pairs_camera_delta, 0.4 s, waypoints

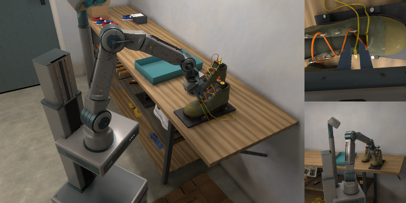R 250 -30 1175, 41 68 61, -81 57 -9, 14. Base. Camera 820, 4 -78 -62

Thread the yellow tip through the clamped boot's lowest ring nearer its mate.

position x=-12 y=-19 z=+10 rotation rx=+7.4 ry=-5.6 rz=+0.7 | base forward=+0 left=+0 turn_left=+0.0
